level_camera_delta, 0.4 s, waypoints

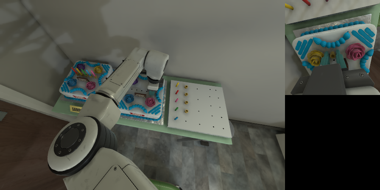R 54 514 277, 0 100 0, -18 0 -98, 24. Base. Head 10 64. Camera 579, 0 90 44, 100 0 0

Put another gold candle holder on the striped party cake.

R503471499
